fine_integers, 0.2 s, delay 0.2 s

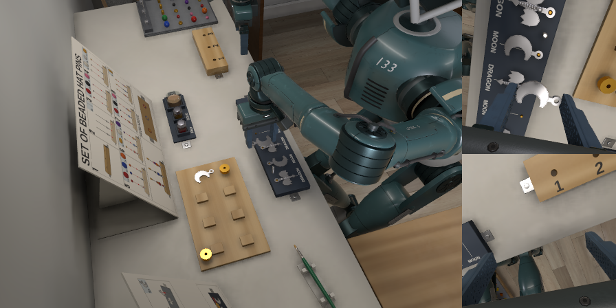R 347 -314 132, 0 0 -100, -15 -99 0, 110. L 393 31 74, 1 0 -100, 100 7 1, 53. Base. Camera 612 661 843, -14 -61 -78, -97 25 -3
34705,-31447,13211,31326,-2345,43,11000,39330,3101,7434,21417,22882,121,5345,0,0,0

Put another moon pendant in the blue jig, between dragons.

34703,-31458,13197,31336,-2346,42,11000,36445,-3750,5034,21889,22443,-44,5148,0,-10,0
